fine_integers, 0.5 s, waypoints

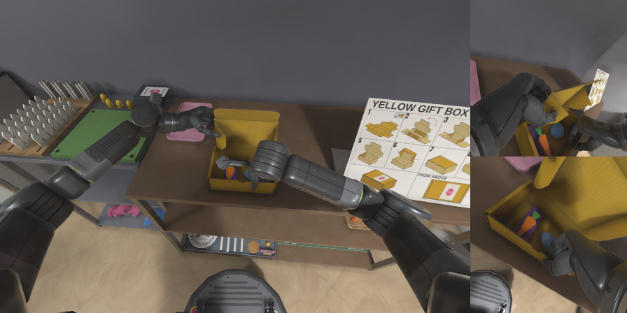R 400 -57 873, -17 0 -99, 99 -3 -17, 0, tips 16 39 123, 22 51 125, 4 51 125, -12 50 121, -27 49 110. L 533 49 990, -33 -88 -35, -93 36 -4, 26, tips 13 -20 124, 21 -65 124, 4 -57 125, -12 -58 122, -28 -90 109. Base. Head 0 49. Camera 83 1 1396, 64 0 -77, 1 -100 0
39988,-5737,87304,-21622,-21032,1833,0,1587,3850,12350,2183,5138,12518,365,5131,12532,-1170,4951,12084,-2709,4943,10959,53313,4887,99030,11153,-16805,8276,2603,1284,-2012,12368,2084,-6495,12445,361,-5733,12482,-1203,-5819,12183,-2759,-9027,10886,0,0,0,64,8535

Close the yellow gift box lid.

39807,-5686,86684,-21604,-20994,1926,0,1980,6339,11178,2058,4253,12162,420,4786,12379,-1129,4451,11827,-2714,4936,10958,53558,4905,99023,11097,-16236,8810,767,1340,-2770,12313,2083,-6164,12443,435,-5217,12429,-1249,-5507,12185,-2741,-9040,10895,6,15,0,40,8519
